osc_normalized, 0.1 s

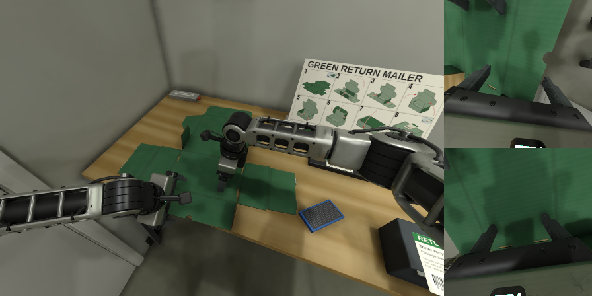R 451 -2 866, 3 14 -99, 97 -23 0, 94. L 360 136 871, 43 -21 -88, -86 21 -47, 110. Base. Head 1 47. Camera 118 1 1349, 68 1 -73, 2 -100 0

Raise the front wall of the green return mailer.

[0.000, 0.000, 0.000, 0.000, 0.000, 0.000, -0.71, 0.002, -0.002, -0.001, 0.000, 0.000, 0.000, -1.00, 0.000, 0.000, 0.000, 0.000, 0.000]
